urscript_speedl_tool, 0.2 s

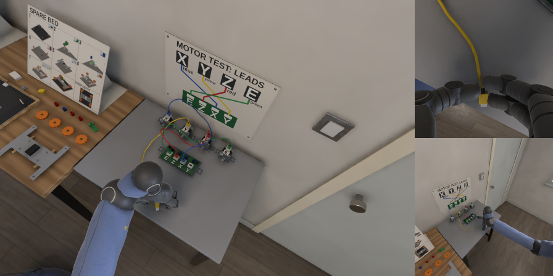R -57 814 236, 6 100 4, 100 -6 0, 4, tips 0 -16 158, 15 5 160, -15 16 161. Base. Camera 838, 12 83 54, 99 -15 0

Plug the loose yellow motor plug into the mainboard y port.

speedl(in_tool([0.011, 0.016, 0.034, 0.29, -0.05, -0.04]), a=5)
rq_move(255)
set_thumb([0.000, 0.000, 0.000])
set_index([0.000, 0.000, 0.000])
set_middle([0.000, 0.000, 0.000])
set_base([0.000, 0.000, 0.00])
